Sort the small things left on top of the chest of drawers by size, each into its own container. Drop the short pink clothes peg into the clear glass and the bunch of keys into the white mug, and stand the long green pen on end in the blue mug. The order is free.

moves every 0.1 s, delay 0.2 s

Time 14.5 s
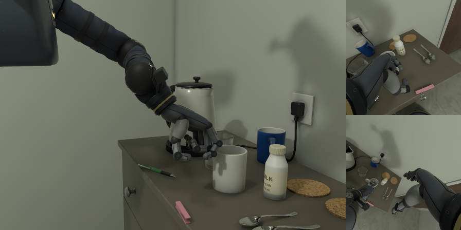C511 R513454403500600500593500536096t515488623i521606624m504606625r487607622l472604602e459402319 L509562414508595469403500474013t517474606i517435608m506457574r490460565l479461559e468505501

L486523484503500501500t500497499i501504499m500500497r500500498l500499498e487525481
L491519491t500500499i500501500m500499500r501500500l501500500e484524489
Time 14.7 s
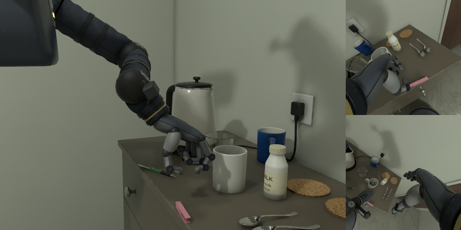C511 R513454402500600500593500536096t515488623i521606624m504606625r487607622l472604602e459402319 L505567409506596474403500475012t517472606i517435608m506457574r490460566l478461559e467509494

L496513497t500499500i500499500m500500501e486518495
L499508499r500500501e490512498
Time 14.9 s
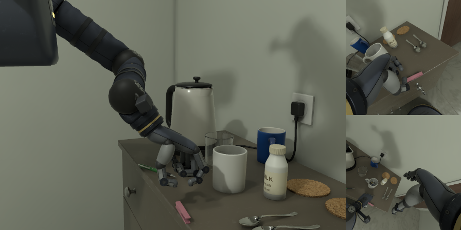C511 R513454403500600500593500536096t515488623i521606624m504606625r487607622l472604602e459402319 L503572406506597475403500475009t517471606i518437607m506456572r490460565l478461558e464514492

L500505500e492509500
Le493508500
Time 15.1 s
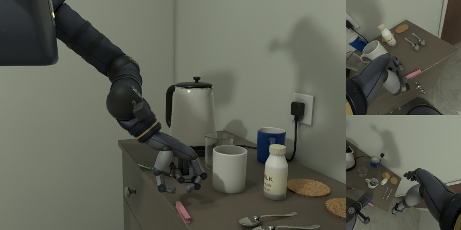C511 R513454403500600500593500536096t515488623i521606624m504606625r487607622l472604602e459402319 L503574406506597475403500475010t517471606i518436607m506457574r491460566l479461559e461517491

Le493507500
L500500500
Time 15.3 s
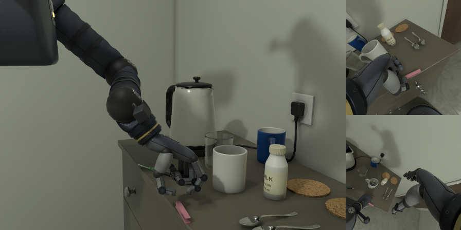C511 R513454403500600500593500536096t515488623i521606624m504606625r487607622l472604602e459402319 L503574406506597475403500475010t517471606i518435607m506457574r490460566l479461559e460519491

Le496504500
hold
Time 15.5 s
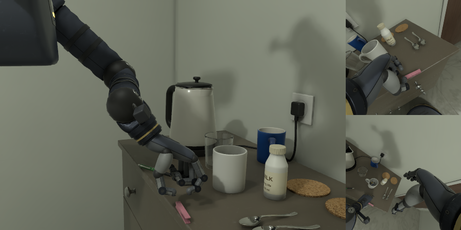C511 R513454403500600500593500536096t515488623i521606624m504606625r487607622l472604602e459402319 L503574406506597475403500475010t517471606i518435607m506457574r490460566l479461559e459520491

hold
hold
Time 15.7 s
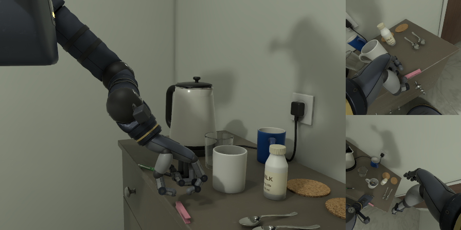C511 R513454403500600500593500536096t515488623i521606624m504606625r487607622l472604602e459402319 L503574406506597475403500475010t517471606i518435607m506457574r490460566l479461559e458521491

L500507499e493508498
L500514499e485515496
